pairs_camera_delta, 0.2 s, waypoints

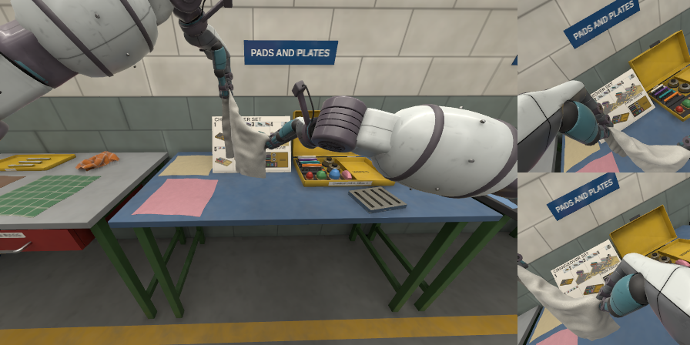R 39 -98 556, -72 26 64, 50 -43 75, 0, tips 18 53 153, 30 63 155, 6 62 153. L -105 -256 553, 12 83 55, -10 56 -83, 0, tips 20 -52 153, 34 -61 154, 7 -61 155. Base. Camera 1301, 0 -88 -48

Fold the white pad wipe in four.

R: position x=-29 y=+10 z=+16 rotation rx=+4.6 ry=+6.6 rz=+10.2 grip=+1 thumb thumb_x=+7 thumb_y=+28 thumb_z=-12 index index_x=-1 index_y=-21 index_z=-9 middle middle_x=+1 middle_y=-7 middle_z=-3 | L: position x=+19 y=-19 z=+5 rotation rx=+2.1 ry=-2.0 rz=-0.7 thumb thumb_x=+4 thumb_y=-27 thumb_z=-11 index index_x=-6 index_y=+18 index_z=-8 middle middle_x=+0 middle_y=+8 middle_z=-5 | base forward=+1 left=+0 turn_left=+0.0
